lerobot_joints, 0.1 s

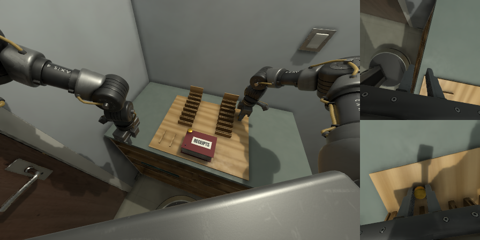R joints 96 49 -127 78 -60 10 -119, 543 -482 22, 0 0 -100, -87 50 0, 23. L joints 111 13 -124 120 -63 2 -109, 451 160 110, 7 12 -99, 87 -50 0, 26. Torso joints 801. Base. Camera 125 -14 611, 62 -11 -78, -18 -98 0
{"right_j1.pos": 96.4, "right_j2.pos": 48.7, "right_j3.pos": -126.7, "right_j4.pos": 78.2, "right_j5.pos": -59.6, "right_j6.pos": 10.5, "right_j7.pos": -119.2, "right_grip.pos": 21, "left_j1.pos": 110.7, "left_j2.pos": 13.3, "left_j3.pos": -123.9, "left_j4.pos": 119.6, "left_j5.pos": -63.0, "left_j6.pos": 1.5, "left_j7.pos": -108.6, "left_grip.pos": 24, "t1.pos": 801.1, "forward.pos": 0.0, "left.pos": 0.0, "turn_left.pos": 0.0}

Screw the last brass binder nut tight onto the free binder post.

{"right_j1.pos": 97.6, "right_j2.pos": 49.0, "right_j3.pos": -126.6, "right_j4.pos": 78.9, "right_j5.pos": -60.7, "right_j6.pos": 10.7, "right_j7.pos": -119.1, "right_grip.pos": 0, "left_j1.pos": 110.7, "left_j2.pos": 13.3, "left_j3.pos": -123.9, "left_j4.pos": 119.6, "left_j5.pos": -63.0, "left_j6.pos": 1.5, "left_j7.pos": -108.6, "left_grip.pos": 24, "t1.pos": 801.2, "forward.pos": 0.0, "left.pos": 0.0, "turn_left.pos": 0.0}
